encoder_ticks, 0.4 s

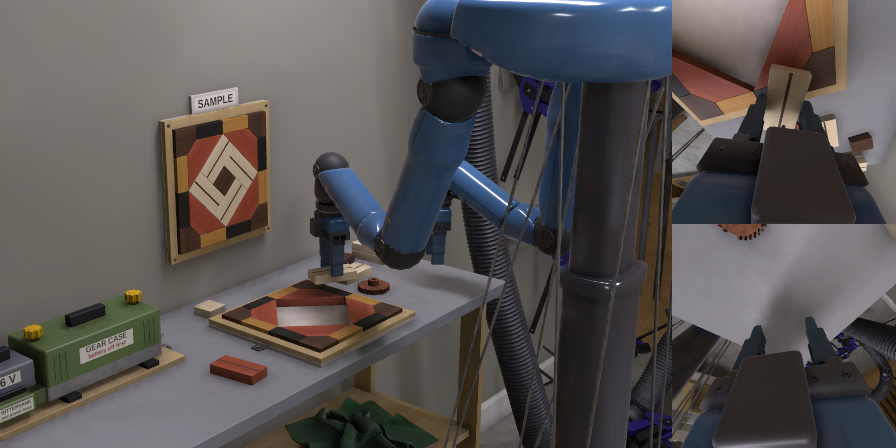R joints 1 -4 120 0 -115 -46, 399 -218 74, 2 1 -100, 71 -71 1, 59. L joints -24 21 90 0 -111 87, 511 21 83, -1 -1 -100, 89 -47 0, 49. Torso joints 752. Base. Camera -868 1646 852, 61 -73 -30, -76 -64 0
2056,2003,3413,2052,742,1528,59,1773,2284,3071,2053,787,3033,49,752,0,0,2048

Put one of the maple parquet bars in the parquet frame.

2057,2004,3412,2052,742,1527,59,1846,2192,3174,2051,773,2784,39,752,0,0,2048
